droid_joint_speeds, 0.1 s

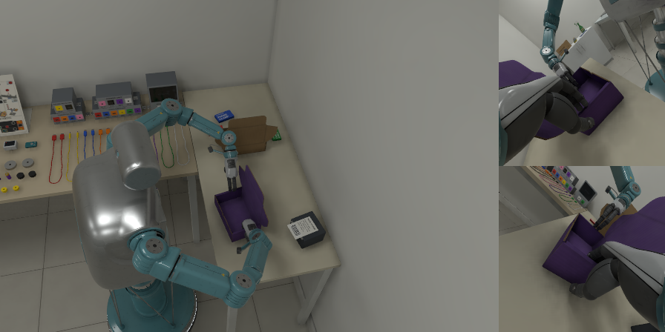R joints 75 38 -100 86 118 -29 -61, 474 -81 823, 3 19 -98, 15 97 19, 25, tips 15 27 124, 21 67 125, 4 67 125. L joints 84 42 -101 78 -44 55 93, 484 148 881, -3 -18 -98, 16 97 -18, 26, tips 15 -27 124, 21 -68 126, 5 -67 125. Torso joints 316. Base. Camera 60 -867 2387, 28 56 -78, 92 -38 6

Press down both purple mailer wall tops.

[-0.17, -0.05, 0.36, -0.24, 0.33, -0.55, -0.59, 0.74, 0.000, 0.000, 0.000, 0.000, 0.000, 0.000, 0.000, 0.000, 0.000, 0.00, 0.00, 0.00, -0.01, 0.00, 0.00, 0.00, 0.72, 0.000, 0.000, 0.000, 0.000, 0.000, 0.000, 0.000, 0.000, 0.000, 0.000, 0.000, 0.000, 0.00]
